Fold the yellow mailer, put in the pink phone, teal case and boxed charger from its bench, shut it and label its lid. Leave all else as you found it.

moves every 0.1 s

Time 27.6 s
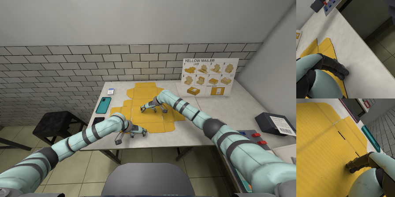C548 R504653353498600510400498505081t512491603i518589604m503589605e573601294 L488653308496600499402496480054t513494605i518427605m505427605e404610269 E500546

hold
Rt507503501 L499499503502500500500m498499500
L499498505505501500500
L498498504509502499500
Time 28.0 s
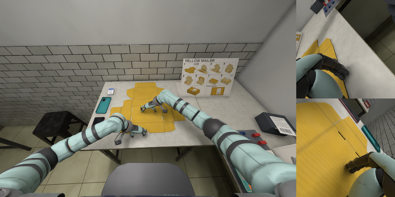C548 R504653353498600510400498505081t512491603i518589604m503589605e573601294 L487652309496600504402497482054t513494605i518427605m506429605e404610269 E500546

Rm501500501 L498498502513503498500
L498499502516505497500
L498499502518506498500m496497501
Rm502501501 L498499502518506498500m496496501
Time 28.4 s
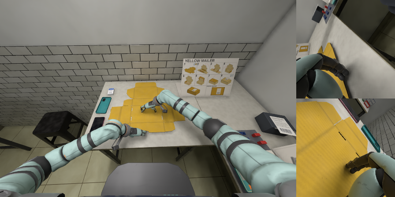C548 R504653353498599510400498505081t512491603i518589604m502590605e573601294 L487652309501596527401504491053t513494605i518427605m505429605e401612262 E500546

L498499502518506498500
Rt508503500m503500501 L499499503517507498500m495495500
L499499504516508498500m495495500
L498498504515510497500m495494500
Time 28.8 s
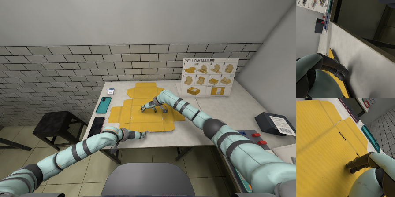C548 R504653353498599510400498505081t512492603i518589604m502590606e573601294 L486652310509587549400508505054t513494605i518427605m504428605e398612255 E500546

Rm504500500 L498498504512511498500m495494501
L498496503507507505500m498498500
Rt507502501m504499500 L498492503504502511500t494500500m502502500
L499484509500498510500t492501499m503503500e508502513
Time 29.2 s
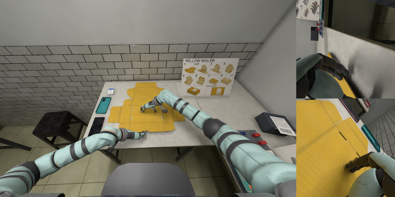C548 R504653353499600510400498505081t513491602i518589604m504591605e573601294 L485650311506583556401499513054t519492605i518427605m501425605e396610257 E500546

Rt506503501 L500479514496496506500t491502499e508499519
Rm502498501 L501485511497497503500t489503499e505497515
R502507498m502497501 L501494505t488502499
Lt499501500
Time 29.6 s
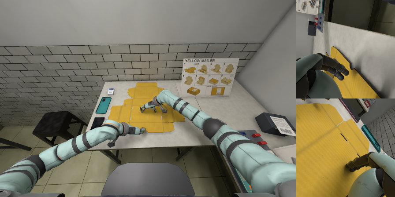C548 R504653353499600509400498505081t513491603i518589604m505591605e573601294 L485645315501585553401495509056t508495604i518427605m503426605e398609262 E500546

Rm501496501 Lt503500501
Rt505503500
hold
Rm500495501 Lt501499500
hold
Rm500494502
Rt504503501
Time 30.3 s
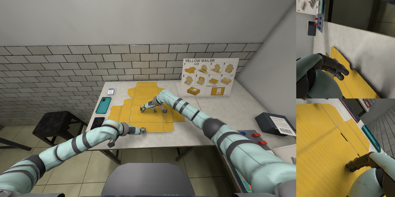C548 R504653353499600509400498505081t513491602i518589604m504592605e573601294 L485645315501585553401495509055t512494605i518427605m503426605e398609262 E500546

L501499498496497500500
Rm500493502 L503500493486492499500
L505500489478488498500
L505500489475487499500
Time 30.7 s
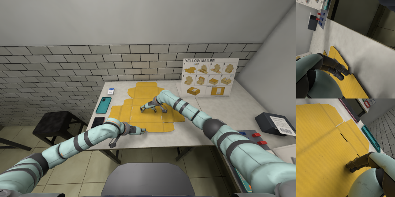C548 R504653353498600510400498505081t513491602i518589604m504591605e573601294 L486646311498593536400498499055t512494605i518427605m503426605e400610264 E500546

Rm500493502 L505500489475487499500
L505500488476486498500
Rm500492501 L503501490481489498500
L502500495490495499500
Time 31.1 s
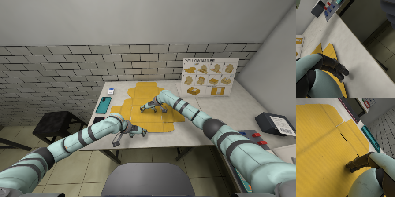C548 R504653353498600510400498505081t513491602i518589604m504591605e573601294 L488647305496600502402497481055t512494605i518427605m503426605e402609268 E500546

hold
L500499500
hold
Rm500491502
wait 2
Rm499491502
hold
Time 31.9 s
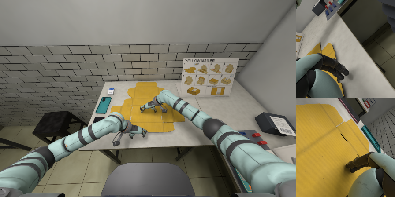C548 R504653353498600509400498505081t513491602i518589604m504591605e573601294 L488647305496600499402496480055t512494605i518427605m503426605e403609269 E500546

L499502501
R503508499499501499500m500490502 L495510504500503500500
L493515507500504500500
R502508499 L495512507
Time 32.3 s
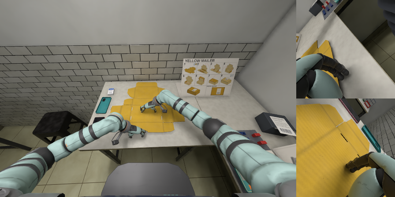C548 R504653353499600509400498505081t513491602i518589604m503591605e572601294 L485652307496600499401496484055t512494605i518427605m503426605e402609268 E500546

L499506507500501500500
L500502508e504502502
Rm500489502 L501499508
hold
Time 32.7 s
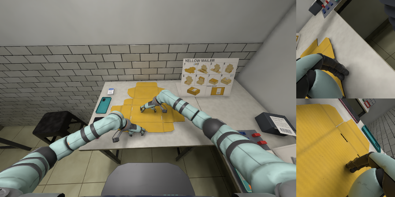C548 R503653353499600509400498505081t512491602i518589604m503591605e572601294 L485653310496600499401496485054t512494605i518427605m504427605e403609269 E500546

L500499502
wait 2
Rm500488502
hold
L501499503502500501500m498499500
L501498504504500501500
